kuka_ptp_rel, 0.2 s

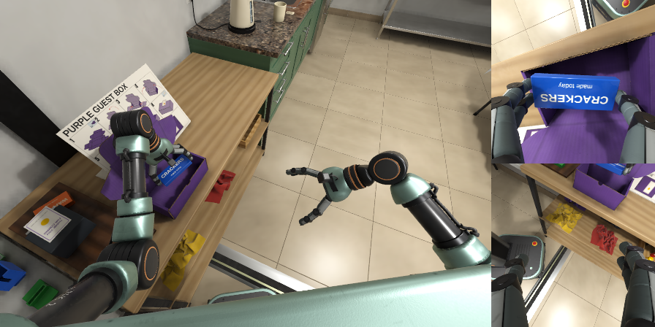R joints -11 44 125 80 -77 19, 405 -182 983, 14 67 -73, 98 1 20, 126, tips 0 -74 145, 12 73 147, -12 73 147. L joints 26 -3 92 6 -110 -47, 577 197 933, 10 -16 -98, -63 75 -19, 113, tips 0 68 146, 12 -63 147, -12 -62 147. Torso joints 780. Base. Head -7 54. Camera 154 10 1532, 57 -8 -82, -12 -99 1

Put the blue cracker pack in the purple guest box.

R: PTP_REL {A1 0.03, A2 -0.02, A3 -0.05, A4 0.01, A5 -0.03, A6 -0.02}
L: PTP_REL {A1 4.52, A2 -2.16, A3 -7.09, A4 -6.82, A5 -1.46, A6 -8.51}
L: GRIP(98.4)
